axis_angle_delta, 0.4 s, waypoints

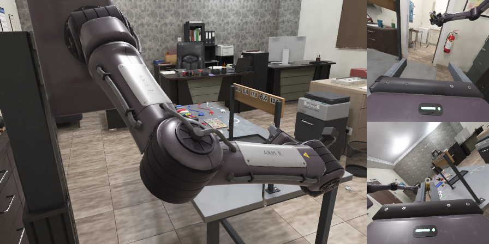R 513 -259 366, 34 93 12, 78 -21 -59, 11. L 454 209 206, 12 -99 -7, -99 -13 10, 110. Base. Camera 0 -755 634, 39 86 -33, 90 -43 -3

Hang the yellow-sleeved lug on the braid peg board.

right position: 0.0 0.0 0.0; rotation: -0.98 0.01 -0.22 0.1; gripper: 0.0
left position: 0.0 0.0 0.0; rotation: -0.82 -0.57 0.07 0.1
base: -0.2 -6.8 0.0
